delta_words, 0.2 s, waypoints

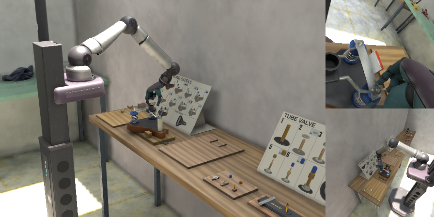R -59 724 2236, 0 100 0, -98 0 19, 23, tips 15 21 124, 15 73 126, 6 44 74, -10 40 66, -22 39 60. Base. Camera 867, 0 32 95, 100 1 0

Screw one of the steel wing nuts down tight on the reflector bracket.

R left 1 cw 7 close 12t500506500i500493500m500500500r500500500l500500499 B500500500
